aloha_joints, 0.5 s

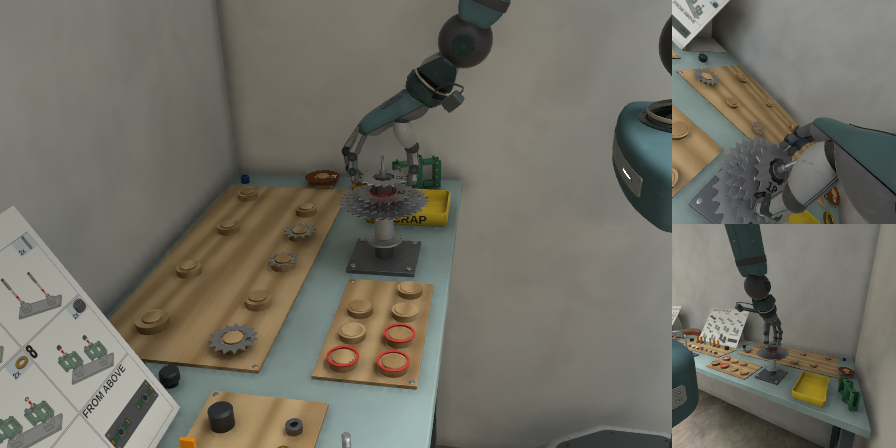R joints 2 17 140 -15 -2, 489 1 145, 3 -3 -100, 100 0 3, 72, tips 15 3 125, 24 90 125, 6 91 125. Torso joints 630. Base. Camera 329 951 533, 22 -87 -44, -97 -22 -5
[0.031, 0.295, 2.437, -0.265, -0.041, 0.76, 0.015, 0.003, 0.125, 0.024, 0.090, 0.125, 0.006, 0.091, 0.125, 0.630, 0.000, 0.000, 0.000]

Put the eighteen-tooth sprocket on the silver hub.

[0.029, 0.308, 2.432, -0.272, -0.051, 0.60, 0.015, 0.010, 0.124, 0.024, 0.087, 0.125, 0.007, 0.087, 0.125, 0.630, 0.000, 0.000, 0.000]
